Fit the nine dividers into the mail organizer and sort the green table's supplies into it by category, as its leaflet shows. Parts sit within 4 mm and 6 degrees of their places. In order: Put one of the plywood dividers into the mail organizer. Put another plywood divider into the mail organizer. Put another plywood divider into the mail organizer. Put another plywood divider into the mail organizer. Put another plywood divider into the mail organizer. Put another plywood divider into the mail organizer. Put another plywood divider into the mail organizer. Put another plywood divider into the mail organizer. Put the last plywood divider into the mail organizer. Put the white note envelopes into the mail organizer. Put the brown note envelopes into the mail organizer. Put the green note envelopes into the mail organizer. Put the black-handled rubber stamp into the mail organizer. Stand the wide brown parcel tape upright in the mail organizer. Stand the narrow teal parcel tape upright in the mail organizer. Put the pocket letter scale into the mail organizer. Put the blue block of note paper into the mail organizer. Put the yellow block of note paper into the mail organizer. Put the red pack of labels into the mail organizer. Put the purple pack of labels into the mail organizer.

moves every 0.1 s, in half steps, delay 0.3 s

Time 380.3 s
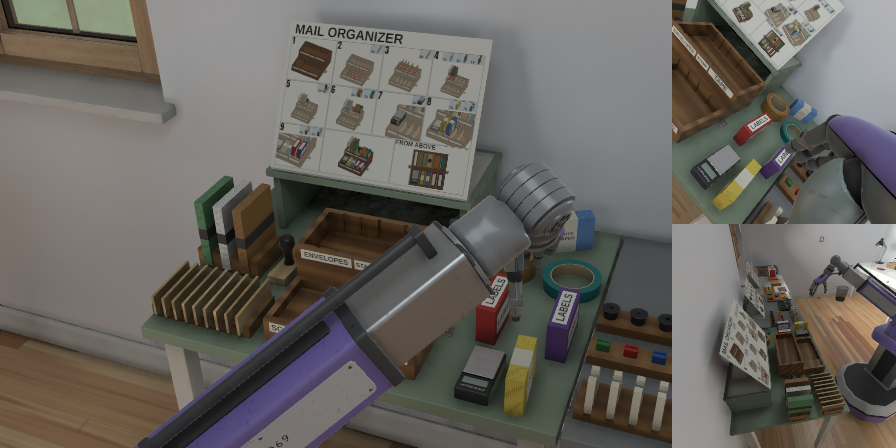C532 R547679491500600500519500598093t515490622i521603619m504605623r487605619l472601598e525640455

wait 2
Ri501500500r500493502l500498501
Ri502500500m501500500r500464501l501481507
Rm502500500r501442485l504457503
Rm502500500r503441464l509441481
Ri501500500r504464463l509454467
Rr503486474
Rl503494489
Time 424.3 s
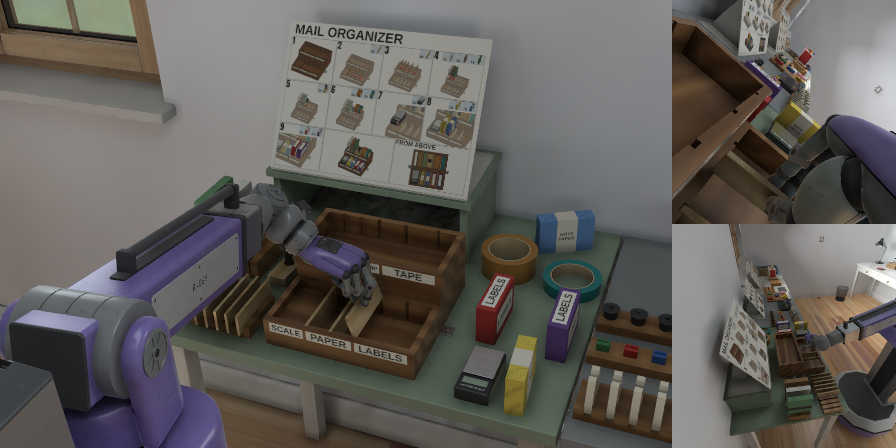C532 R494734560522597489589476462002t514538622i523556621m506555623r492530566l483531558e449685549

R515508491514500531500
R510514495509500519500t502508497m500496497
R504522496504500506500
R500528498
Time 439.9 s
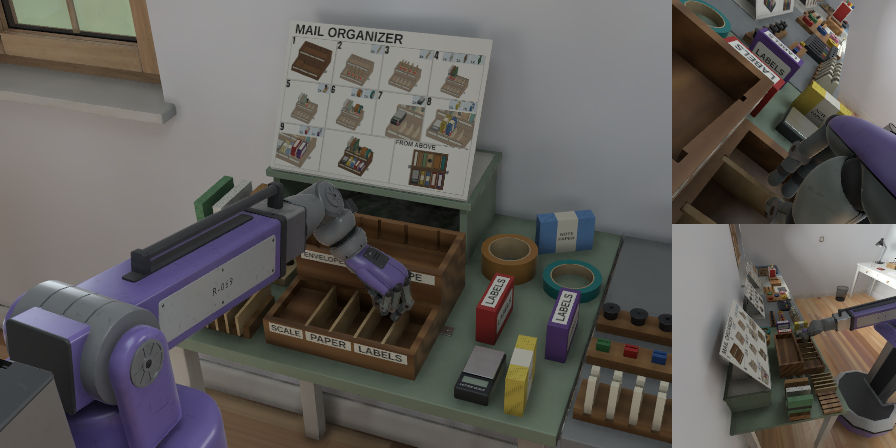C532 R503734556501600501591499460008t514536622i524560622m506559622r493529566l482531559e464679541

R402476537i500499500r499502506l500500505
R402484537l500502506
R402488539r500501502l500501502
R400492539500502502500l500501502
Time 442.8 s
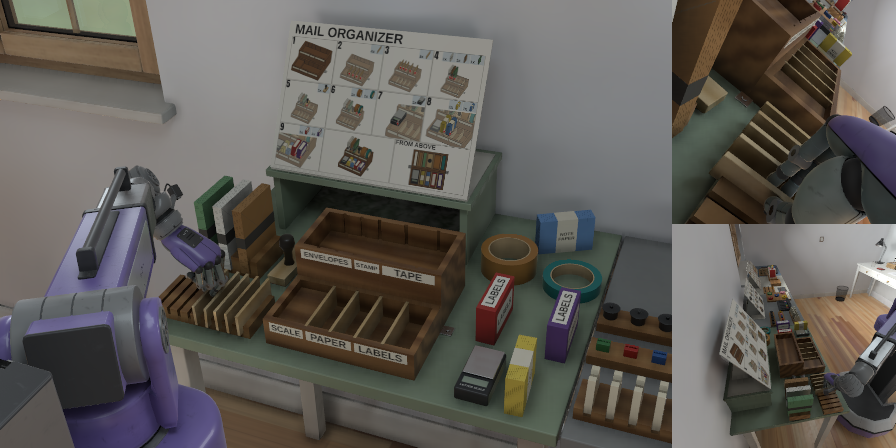C532 R424743586500600500591500458004t515538622i524557622m506557623r491532578l482532570e400687570

Rt501512495i498496499m499496498l502499496
Ri498495499r500499496
R502496498t501510496m500495498r500499496l502500496
R502484498t501509497r500499496l501499496
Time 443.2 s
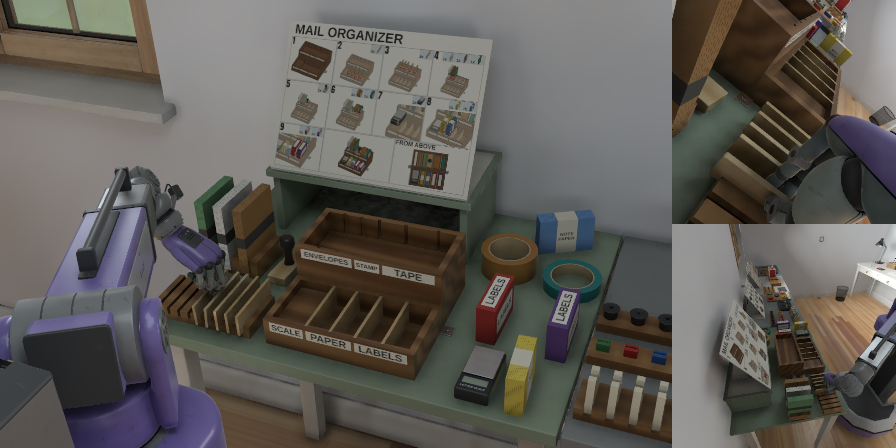C532 R424743586500600500591500458002t515539622i524556621m506556623r492531576l482532568e400687570

R502468498m500496498r500499496l501499496
R502448498t501508497i500496499r500499496l501499496
R508434498i500497499r500499496
R522418501m500497499r500499496l501500498
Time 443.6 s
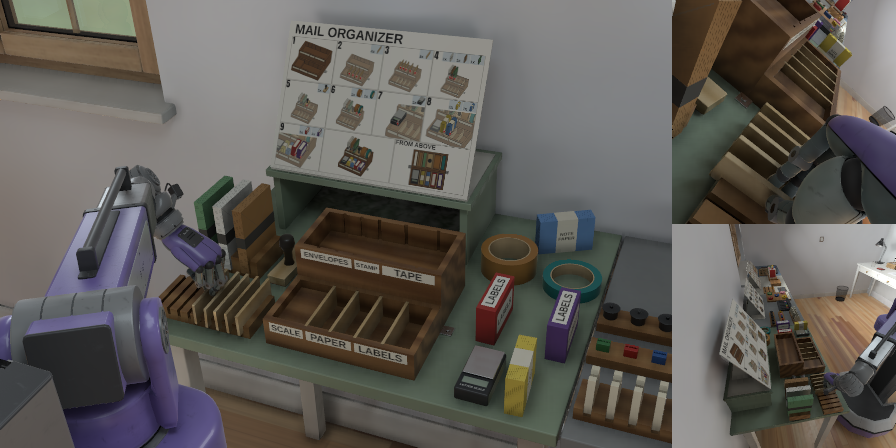C532 R424741586500600500591500458002t515539622i523555621m506556622r492530572l483531563e400685570

R538410504498500498500r500499496l500501499
R556416507494500494500l500501499
R574430508493500490500
R590446509491498487500
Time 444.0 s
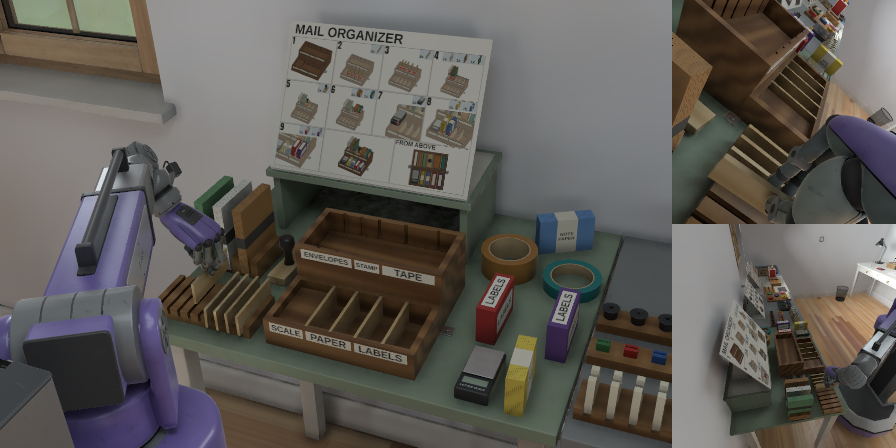C532 R427726587500600500591500458002t515539622i524555621m506556623r492529568l484530559e404671570

R598460509489498485500
R602470507489500485500
R604478506491500485500
R606482504491500485500
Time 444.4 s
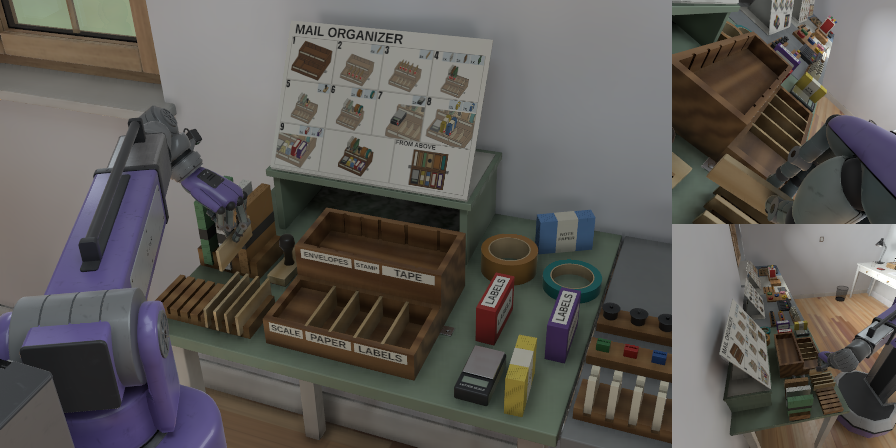C532 R443712589507600494591491459002t515539622i524555621m507556623r492528566l483531558e415663575

R608486502489498483500
R608490500489498483500
R606492498489500485500
R606492496491500485500
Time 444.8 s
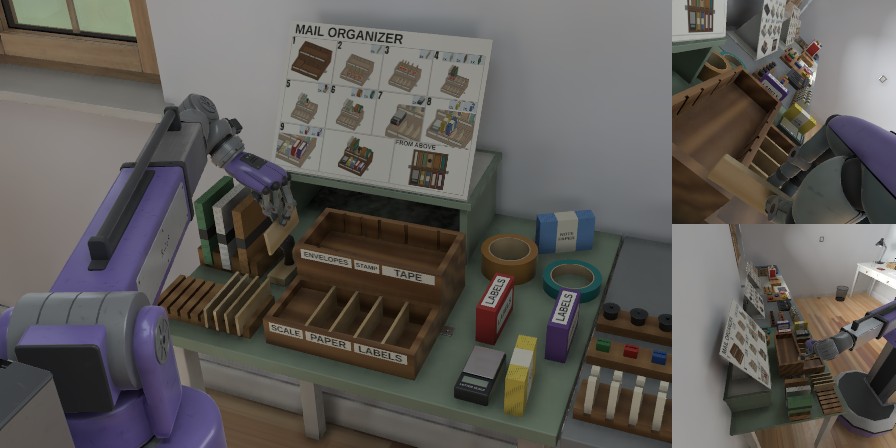C532 R465708590516598487589480460002t515539622i524555621m507556623r492528566l483531558e430664579

R606494496491498485500
R608496494493498488500
R607498492t502508498m499495498r500501499l501500501
R607502488498500496500
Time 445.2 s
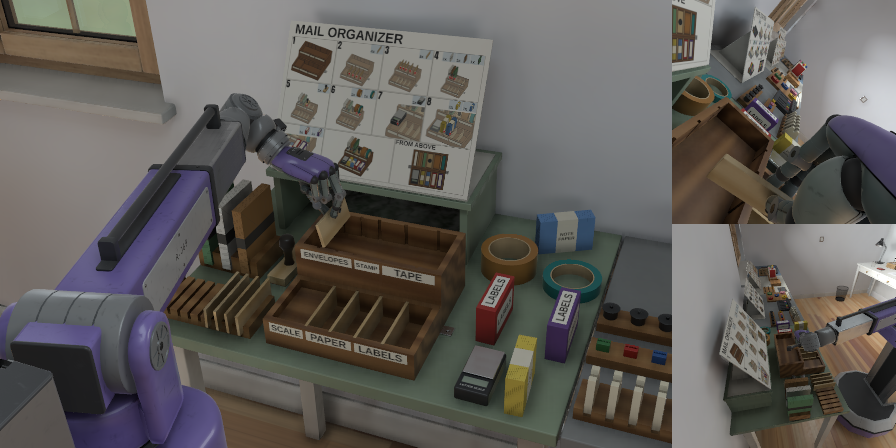C532 R488706589526594479587468463002t515539622i524555621m507556623r492528566l483531558e446666582

R603506485
R589518487
R567528488
R538532492
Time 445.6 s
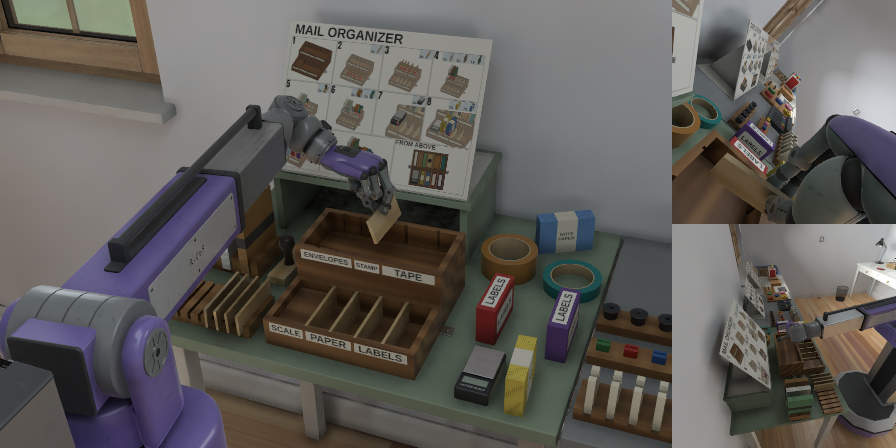C532 R510706588529592476586463464002t515538622i524555621m506556623r492529566l483531558e464668582

R516528495
R504518498
R500506498
R500500498
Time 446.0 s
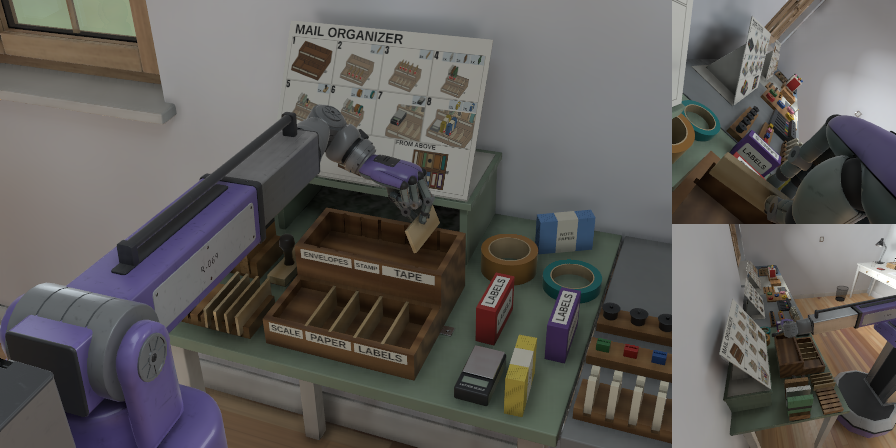C532 R522712586530592476586463464002t515538622i524555621m506556623r492529566l483531558e472673581

hold
hold
hold
hold
hold
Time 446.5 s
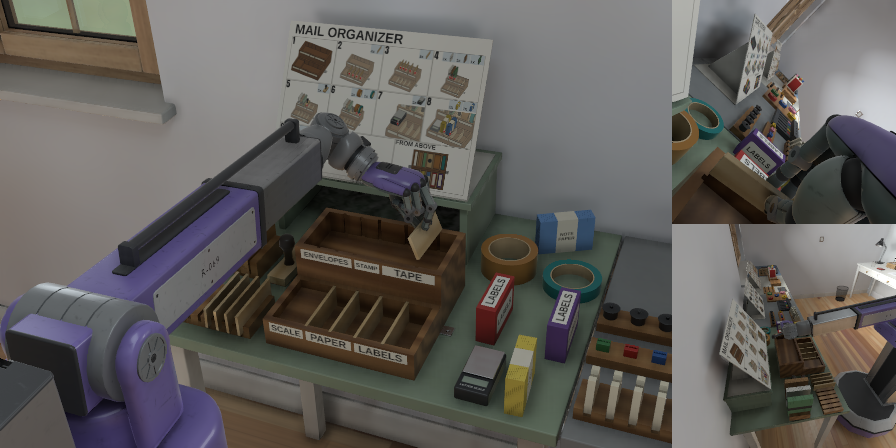C532 R523714586530592476586463464002t515538622i524555621m506556623r492529566l483531558e472674581

R498496498
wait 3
R500500498502500502500
R500500498504500504500
R502504496
R502508496502500502500
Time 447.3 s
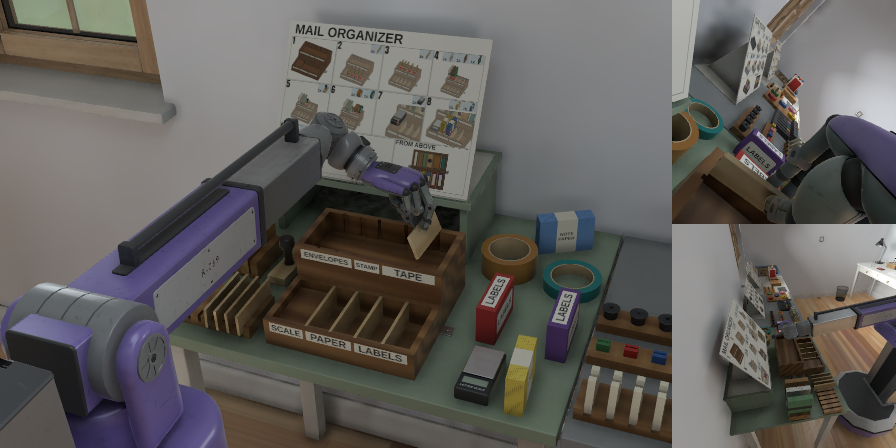C532 R522714586530593477586463464002t515538622i524555621m506556623r492529566l483531558e472674581

R500508498500498502500t500508497i499498499m500497498r499500498
R496504500500494502500
R496500500500494500500
R500500498
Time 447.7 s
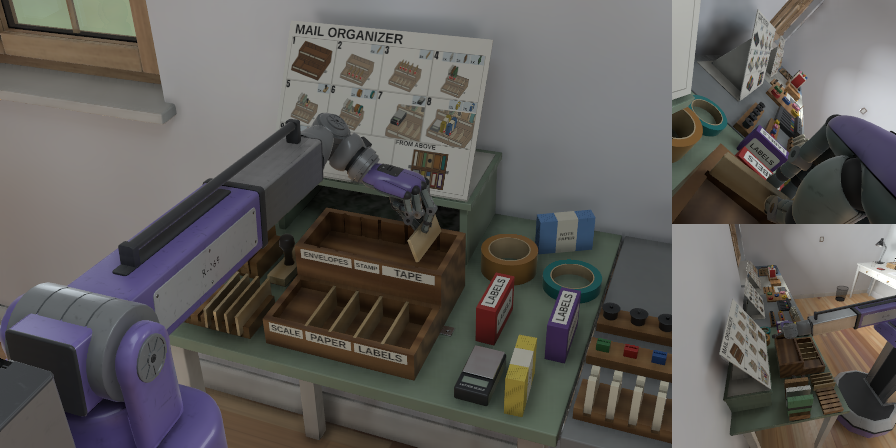C532 R522715586528593478587465464002t515538622i524555621m506556623r492529566l483531558e473675581

R502500498500502500500
hold
hold
hold
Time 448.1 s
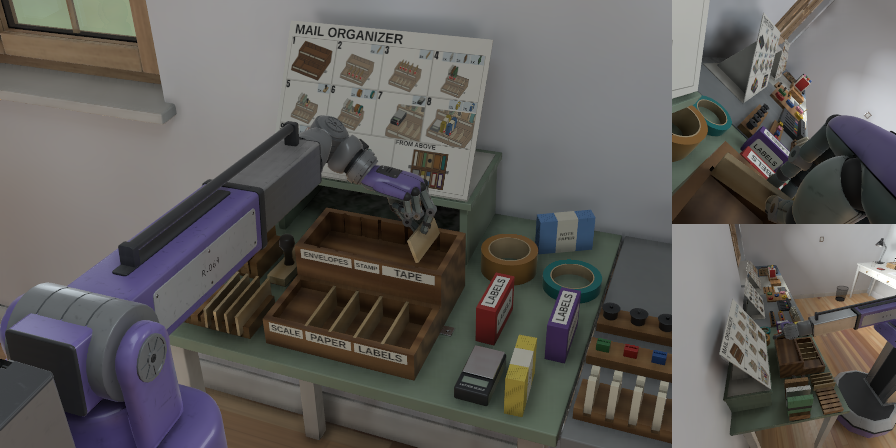C532 R522716586528593478587465466002t515539622i523556621m506556622r492529566l483531558e472675580

R500490498502500500500
R500484498
R502484496504502498500
R502488496
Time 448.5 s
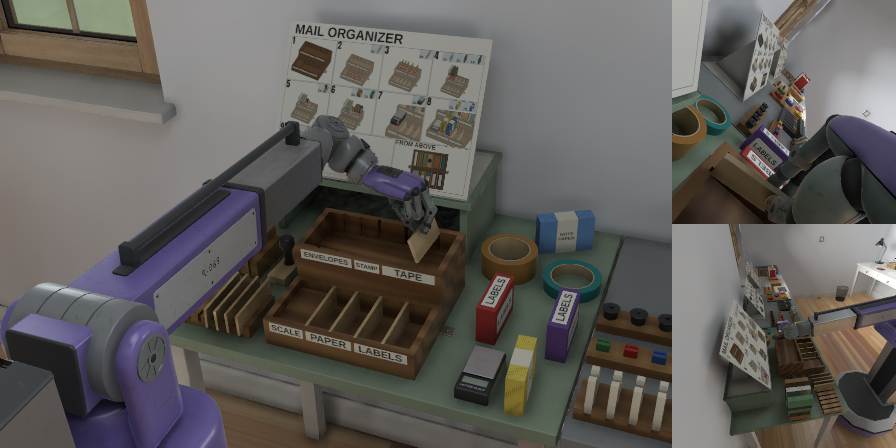C532 R522715586528593478587466465002t514539622i523556621m506556622r492529566l483531558e472675580

R502492498502502500500
R500498498
hold
hold
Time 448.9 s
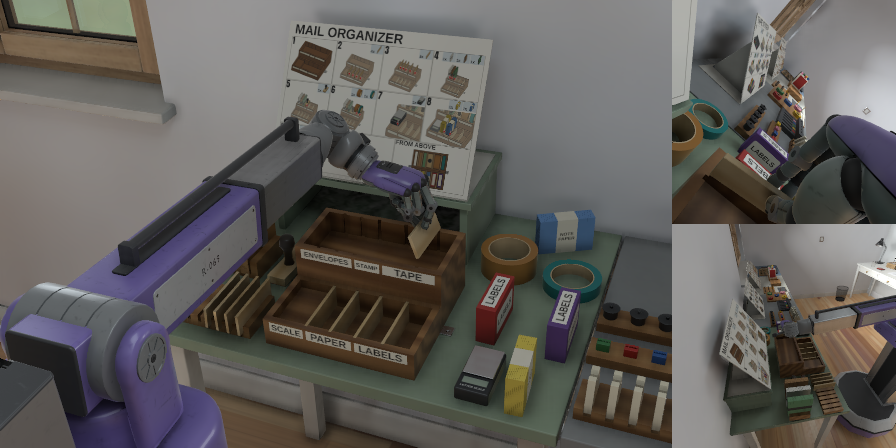C532 R522713586528594480587466463002t514539622i523556621m506556622r492529566l483531558e472672580

hold
R500500498
R500506498500500498500
R500510498
R500510498502500498500
R498504498502496498500
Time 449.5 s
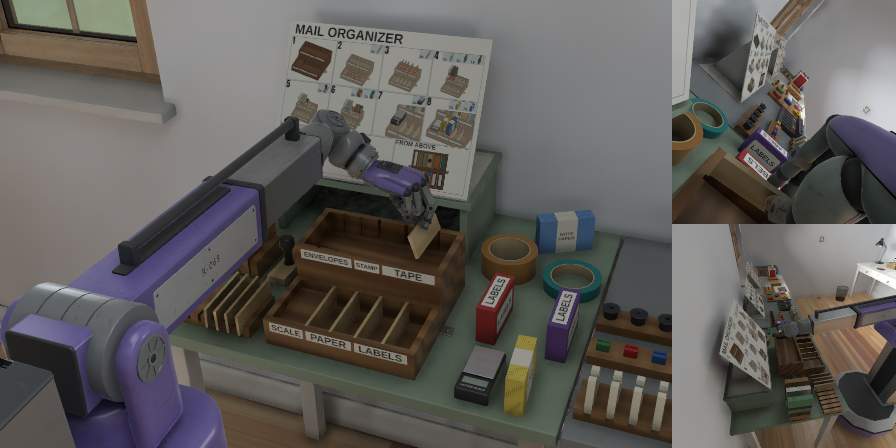C532 R522713586528594480587466463002t514539622i523556621m506556622r492529566l483531558e472673580

R496502500500494500500
hold
R500502500500502500500
R502500498
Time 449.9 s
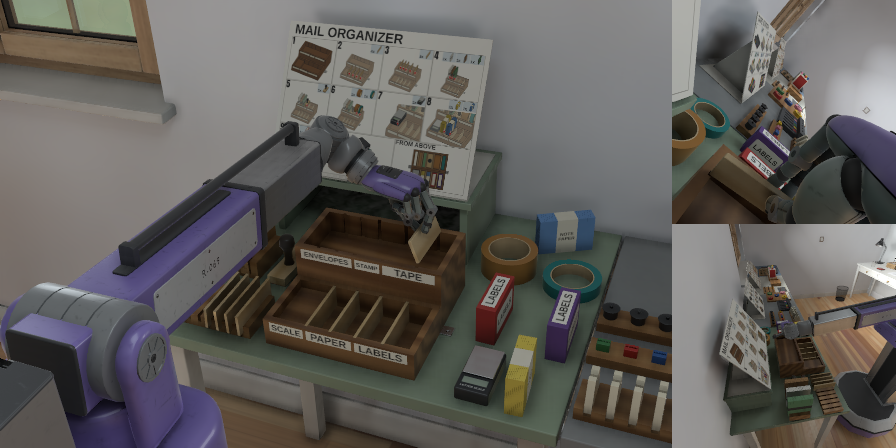C532 R522715586530593481587465465002t514539622i523556621m506556622r492529566l483531558e471675579

hold
hold
hold
R500500498502500500500
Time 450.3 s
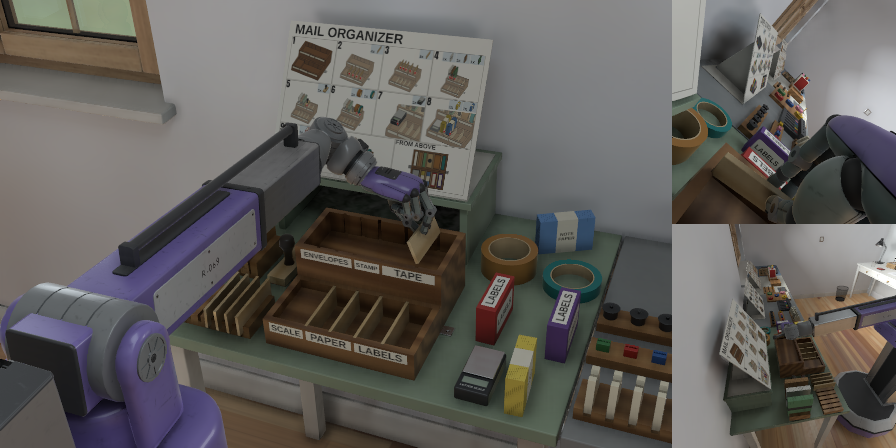C532 R522716586530593480587465464002t514539622i523556621m506556622r492529566l483531558e472676580

R500500498506500500500
R502502496510500499500
R500504494510500497500
R498504494510502497500
R496502498506508496500
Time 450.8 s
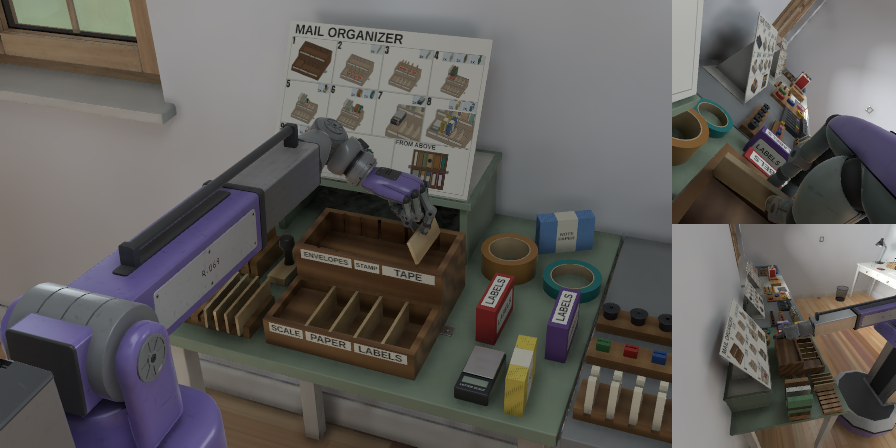C532 R522716586530594484586466463002t514539622i523556621m506556622r492529566l483531558e472675578

R496502500504508496500
R500500498504502498500
R500500496t502508497
R500500496502498500500
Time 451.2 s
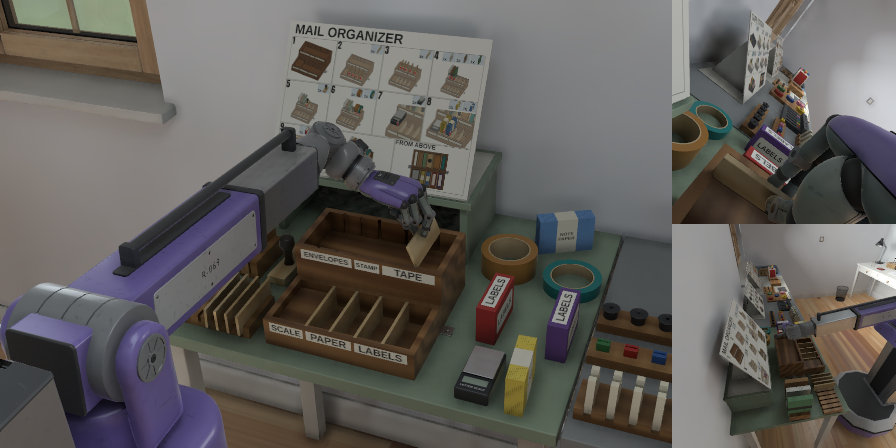C532 R522717586532594488584465458002t514539622i523556621m506556622r492529566l483531558e471677578

hold
hold
R504498496504500508500
R508496494507500516500
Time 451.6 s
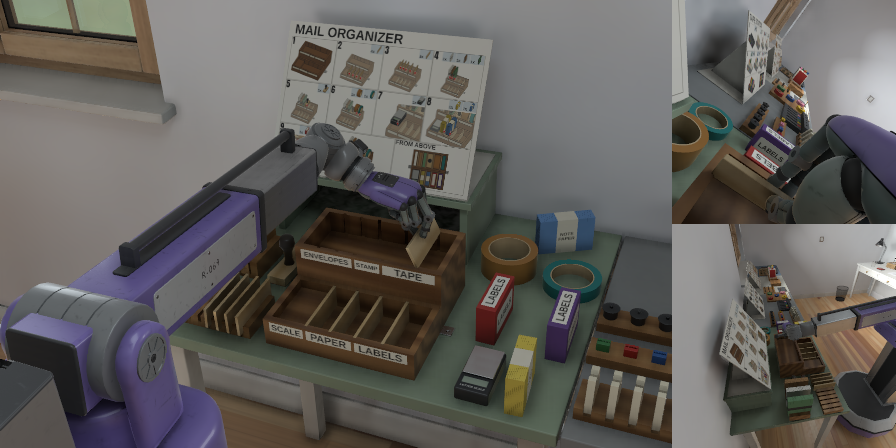C532 R521717586533594489584466458002t514539622i523556621m506556622r492529566l483531558e470677576

R510496495509500519500
R510498495511500521500
R512498493513500525500
R515500491512500529500
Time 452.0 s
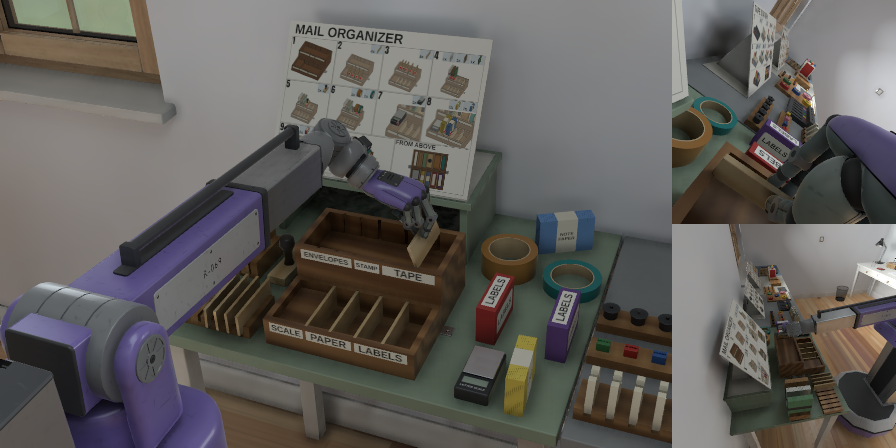C532 R522717585524597493587475457002t514539622i523556621m506556622r492529566l483531558e474673575

R517502491514500533500
R515506491514500531500
R508514492509500519500
R504522496
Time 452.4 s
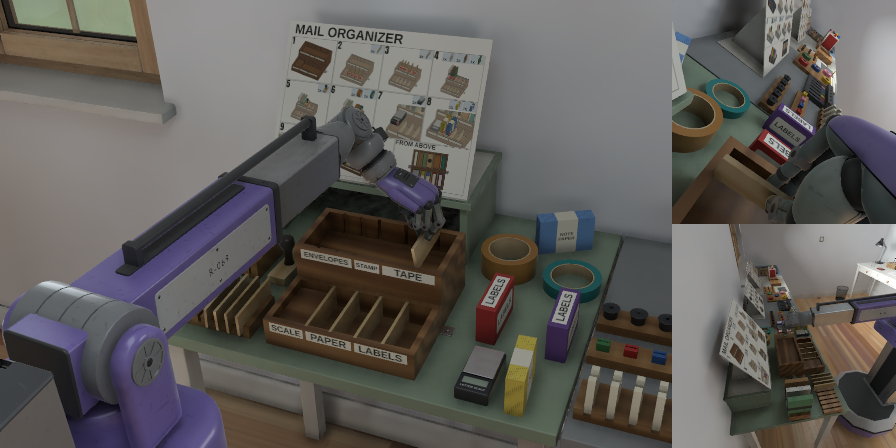C532 R524718585504600502590498456002t514539622i523556621m506556622r492529566l483531558e484667570

R502528498
R500528498
R500524498
R500518498
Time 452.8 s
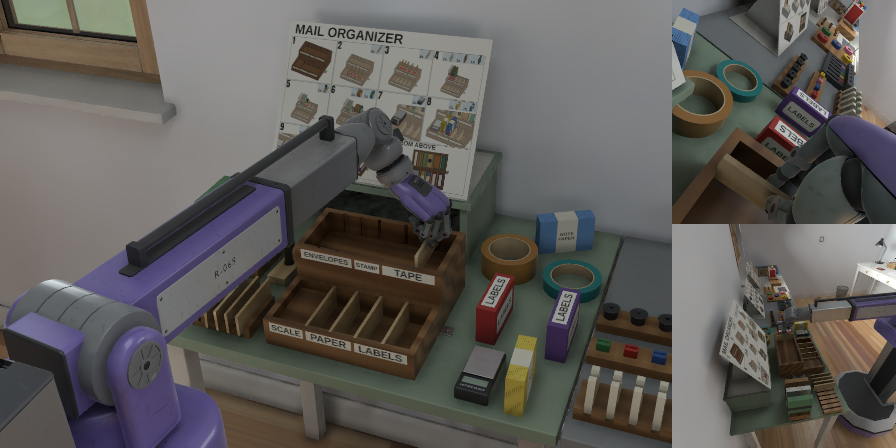C532 R525722584496600506590507456002t514539622i523556621m506556622r492529566l483531558e488669568

R500510498
hold
hold
Rt501506497m500497499l500500501
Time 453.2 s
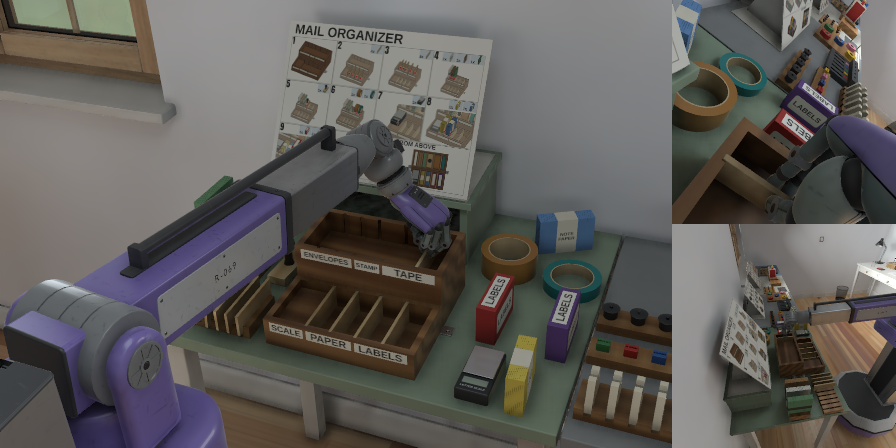C532 R525727584496600506589507456002t514539622i523556621m506556622r492529566l483531558e488672568

R500498498t500502499i500499500m500499500r500500499l500500501
R500496498t500499500i500501500m500501500r500500501l501500500
R500494498r500500501l501500500
R500480498i500501500m500501500r500500499
R494464498t500499500i500501500m500501500r500500499
R466456496t500497500i500503501m500503500
R432458494i500504501r500500503l500500503
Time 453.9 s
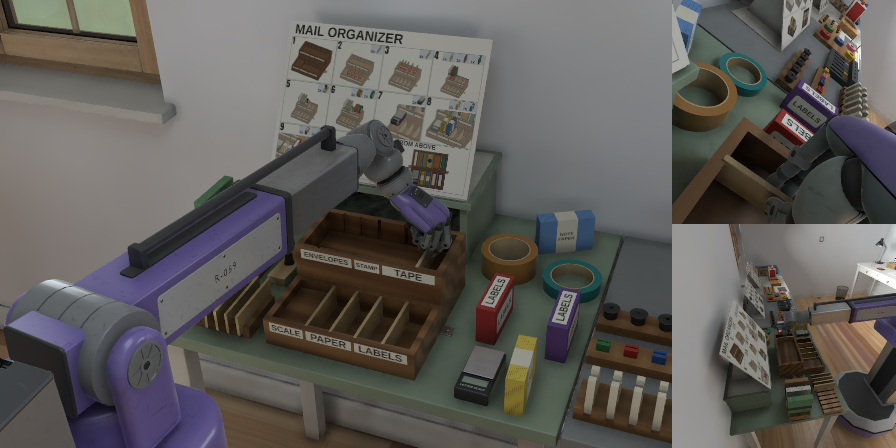C532 R525725584496600506589507456005t514537622i523557622m506558622r492529567l483531558e488671568

R406472495498500500500l499501508
R394486496t501499500r500500503
R386494496498498498500r499501503l500501504
R386500496498498498500r499501503l500501502
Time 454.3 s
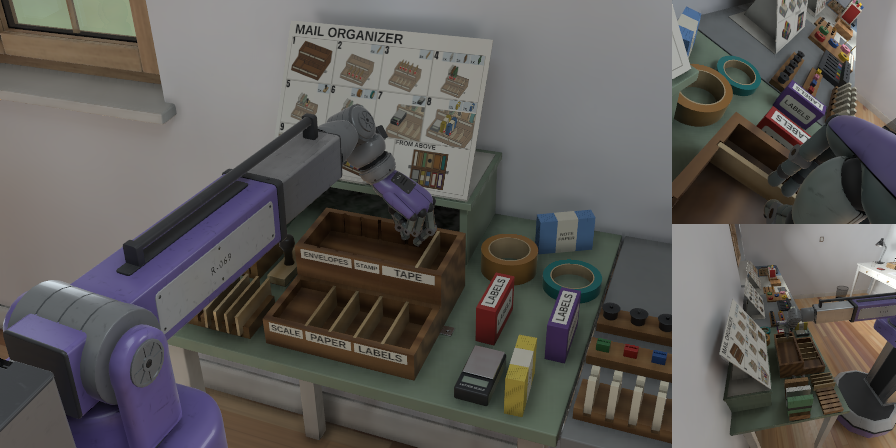C532 R513717583496600506590506456011t514534622i523561623m506561622r492529569l483531561e477665567

R386504496r500501503l500501502
R388508498498500500500r500501503l500501502
R386512498496498500500r500501503l501501502
R384514500r499501503l501501502
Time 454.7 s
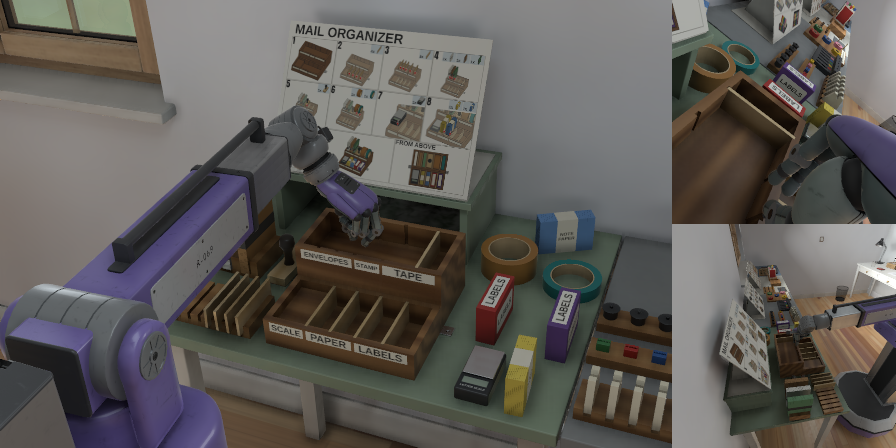C532 R489717583498600505590504457012t515534622i523561623m506561622r492530573l481532566e455665565

R386516500498498500500r500501503
R388520500
R390524500498500500500l500500501
R392526500496500500500l500500502
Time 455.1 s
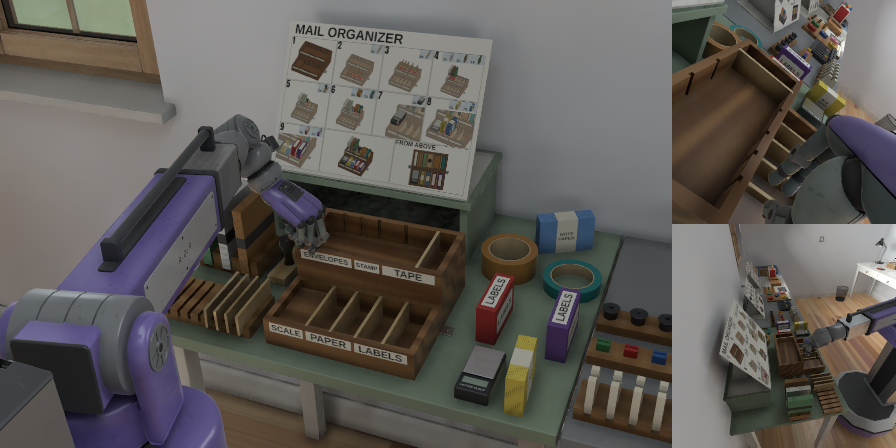C532 R465720583500600503591502458012t515534622i523561623m506561622r491531577l482533568e434668565

R394534502
R402542503498498502500
R422548502
R446548501
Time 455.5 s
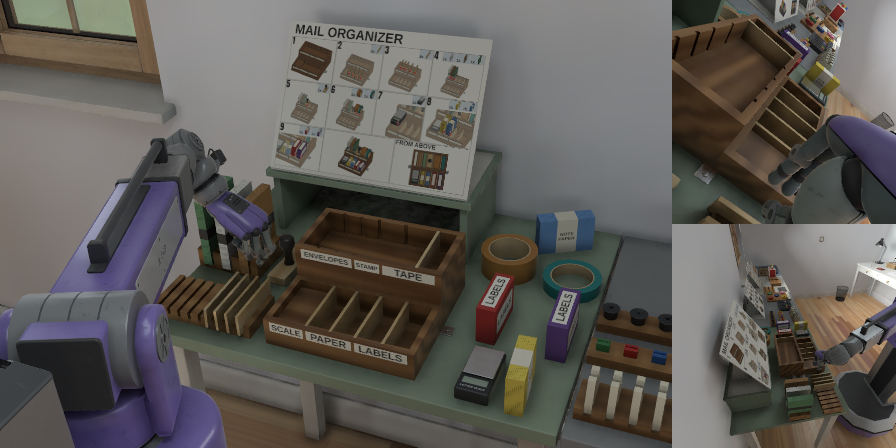C532 R442726583501600501591500458012t515534622i523561623m506561622r492531578l482533570e415673566

R472540501
R488528499
R498514498
hold
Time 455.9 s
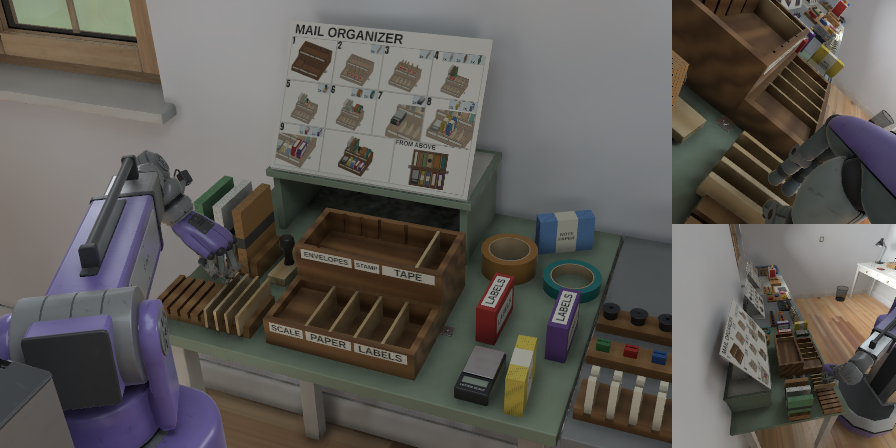C532 R429736584501600501591499459012t515534622i523561623m506561622r492531578l482533570e404681567

hold
hold
hold
R502500500
hold
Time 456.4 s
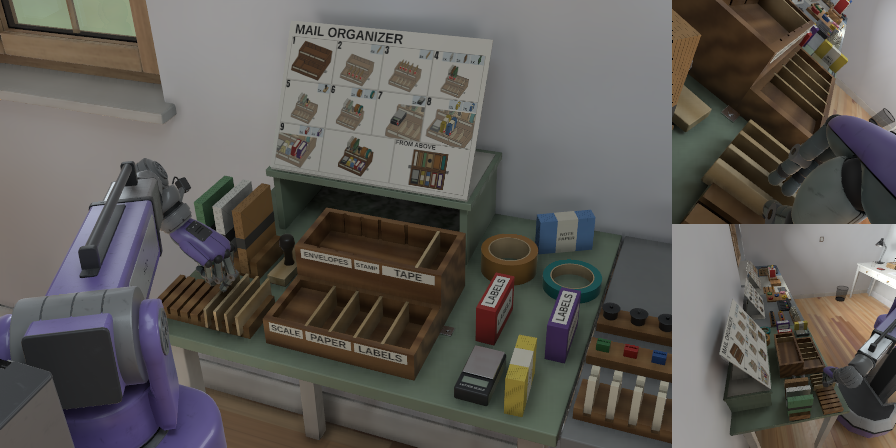C532 R429738584500600500591500459012t515534622i523561623m506561622r492532578l482533570e404683567

R502498500
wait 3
R500508498
R498518500
R498522500
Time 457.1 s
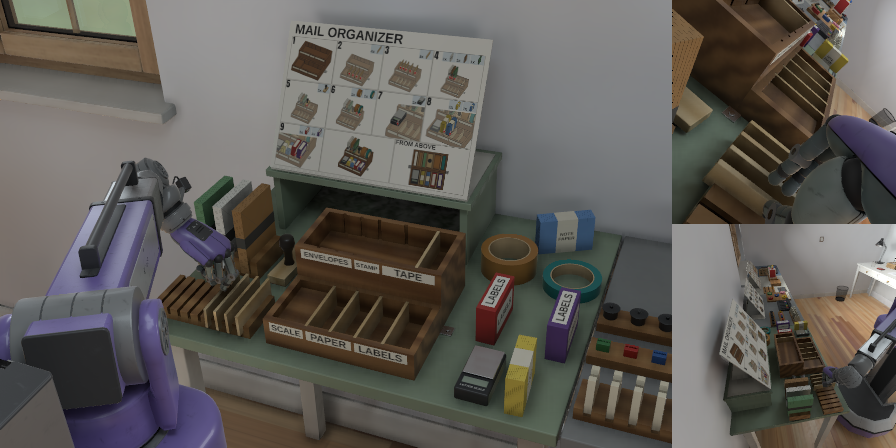C532 R429738584500600500591500459012t515534622i523561623m506561622r492532578l482533570e404683567

R500520498t500502500i500498500m500499501
R504512498t500505500i500495499m500496500
R504506498t500505500m500495500
Rt500505500i500496499m500495500
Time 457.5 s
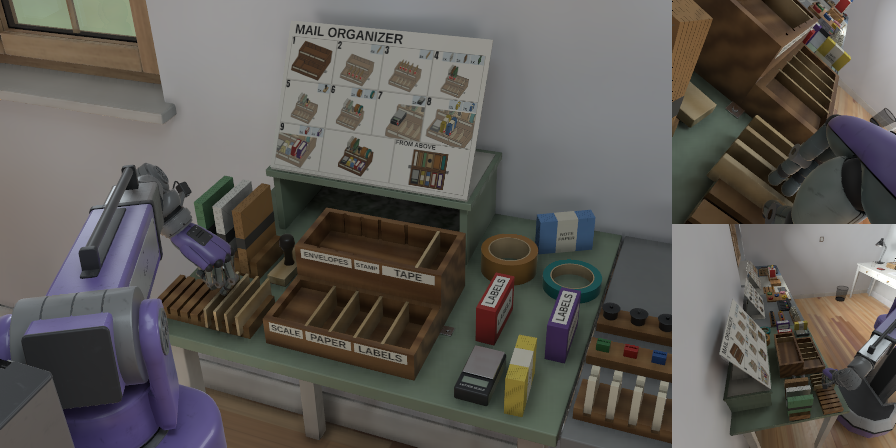C532 R428742584500600500591500459012t515534622i523561623m506561623r492532578l482533570e404686567

Rt500500499i500496499m500501500
Rt500502499i500501500m500499500
Rt501507498i500499500m500497499r500499498l500499500
R502498498t501512496i499497499m500495498r500499496l501499497
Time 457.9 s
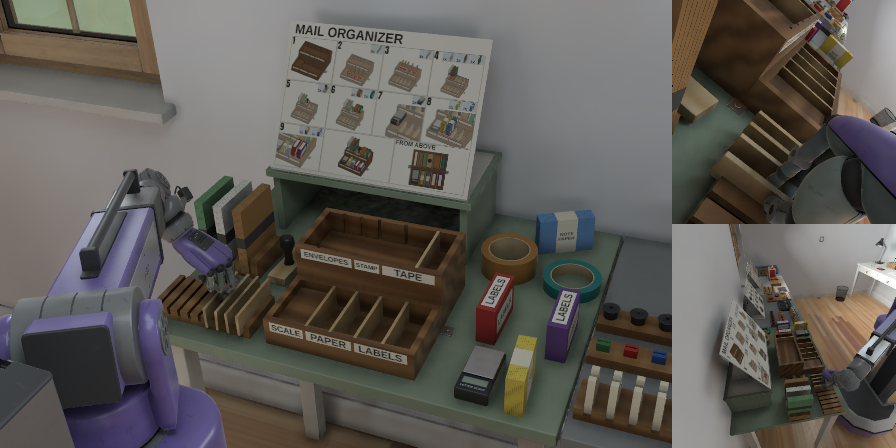C532 R429743584500600500591500459004t515538623i524556622m506556623r492532578l482533570e404687567

Ri499495499l501499496
R502496498m500494497r500499496l502499496
R502484498t501509497r500499496l501499496
R502466498m499495498r500499496l501499496
